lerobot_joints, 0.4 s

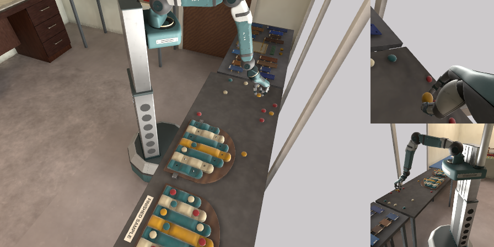R joints 30 73 91 -21 0, 576 -281 76, 1 0 -100, 86 -50 1, 13, tips 15 27 124, 15 66 125, 6 44 71. Torso joints 864. Base. Camera -189 -1177 997, 21 64 -74, 96 -29 2
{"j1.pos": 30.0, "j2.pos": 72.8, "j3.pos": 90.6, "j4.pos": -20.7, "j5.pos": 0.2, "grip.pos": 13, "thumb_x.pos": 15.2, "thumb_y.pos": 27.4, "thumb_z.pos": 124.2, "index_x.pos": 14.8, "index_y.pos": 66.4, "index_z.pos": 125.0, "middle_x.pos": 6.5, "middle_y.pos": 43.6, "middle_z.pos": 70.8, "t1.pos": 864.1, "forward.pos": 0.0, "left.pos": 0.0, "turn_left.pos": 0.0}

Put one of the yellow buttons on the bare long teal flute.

{"j1.pos": 40.4, "j2.pos": 67.5, "j3.pos": 106.2, "j4.pos": -30.7, "j5.pos": 0.2, "grip.pos": 0, "thumb_x.pos": 15.2, "thumb_y.pos": 29.8, "thumb_z.pos": 123.9, "index_x.pos": 15.2, "index_y.pos": 64.3, "index_z.pos": 124.7, "middle_x.pos": 6.3, "middle_y.pos": 43.5, "middle_z.pos": 71.3, "t1.pos": 864.2, "forward.pos": 0.0, "left.pos": 0.0, "turn_left.pos": 0.0}
